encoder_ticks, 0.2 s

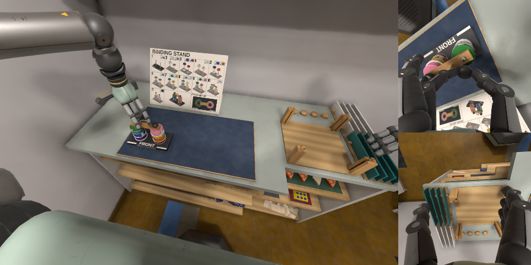R joints -20 129 12 96 -73 35 23, 472 -504 241, 0 0 -100, 0 100 0, 126, tips 0 -75 145, 23 74 147, 0 74 147, -23 74 147. L joints 127 52 -130 98 -77 20 5, 531 377 160, 1 0 -100, 58 82 0, 22, tips 0 21 145, 23 -78 145, 0 -18 146, -23 -78 145. Torso joints 674. Base. Head 12 50. Camera 129 15 596, 63 13 -77, 20 -98 0
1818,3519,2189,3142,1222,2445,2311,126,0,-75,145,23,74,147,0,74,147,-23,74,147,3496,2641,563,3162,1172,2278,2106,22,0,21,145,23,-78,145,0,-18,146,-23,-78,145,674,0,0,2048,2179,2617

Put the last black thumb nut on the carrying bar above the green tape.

1819,3519,2189,3142,1222,2445,2311,126,0,-75,145,23,74,147,0,74,147,-23,74,147,3498,2647,563,3169,1169,2276,2106,7,0,12,142,23,-79,145,0,-4,141,-23,-77,145,674,0,0,2048,2178,2617
